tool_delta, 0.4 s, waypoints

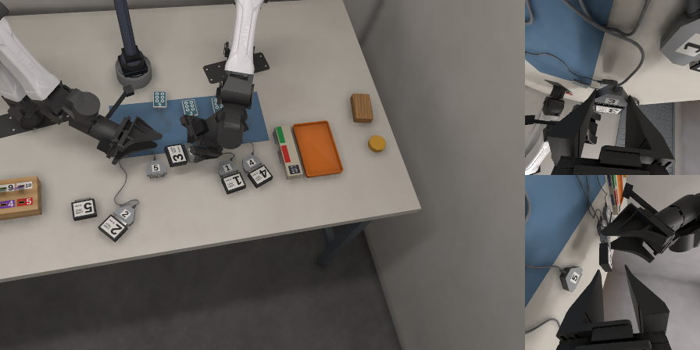R -110 1082 612, 91 30 -29, 33 -94 7, 40. L -10 1121 609, -66 72 -21, 37 7 -92, 52. Camera 1984, 13 89 44, 99 -15 0

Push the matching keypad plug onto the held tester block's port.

R500499499502501500499 L506514508468523456490
